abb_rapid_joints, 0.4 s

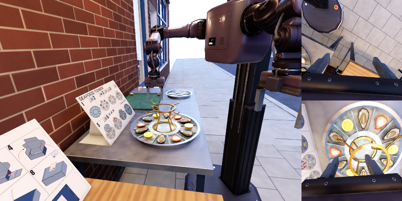R joints 91 35 -109 106 -72 -4 94, 433 -127 195, 0 0 -100, -91 40 0, 67. L joints 25 134 -55 143 -47 9 117, 213 413 278, 0 0 -100, 0 100 0, 110. Torso joints 847. Base. Camera 663 727 482, -22 -92 -33, -97 25 -5
T_ROB_R: MoveAbsJ [91.2,35.0,-108.6,105.7,-72.1,-4.1,93.8], vmax, fine, tool0;
T_ROB_R: g_MoveTo 66.6;
T_ROB_L: MoveAbsJ [25.3,134.2,-54.7,143.4,-47.0,8.7,116.6], vmax, fine, tool0;
T_ROB_L: g_MoveTo 110.0;
Set_torso [846.9];
Set_base [0.0,0.0,0.0];

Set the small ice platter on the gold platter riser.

T_ROB_R: MoveAbsJ [94.1,50.7,-113.5,119.4,-70.7,-7.7,86.4], vmax, fine, tool0;
T_ROB_R: g_MoveTo 99.3;
T_ROB_L: MoveAbsJ [25.3,134.2,-54.8,143.4,-46.9,8.5,116.6], vmax, fine, tool0;
